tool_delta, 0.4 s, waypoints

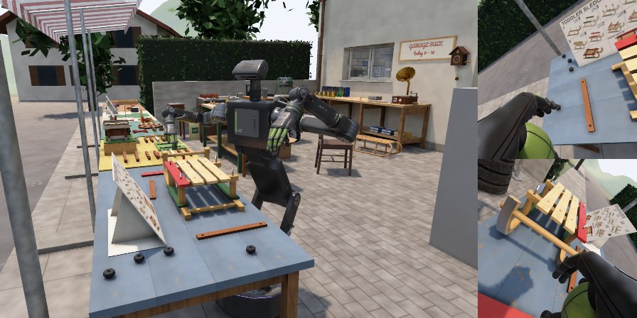R -389 422 1916, 1 100 -4, 27 -4 -96, 51, tips 16 14 124, 23 80 126, 7 80 126, -10 40 66, -21 39 59. L 158 280 1274, 0 100 0, 69 0 72, 96, tips 15 12 123, 21 -106 124, 4 -106 125, -13 -107 122, -28 -104 102. Base. Camera 592, 0 25 97, 100 0 0

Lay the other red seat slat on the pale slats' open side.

R502466605502501488499t500500500i500500500m500500500r500500500l500500500 L500500500 B500500500
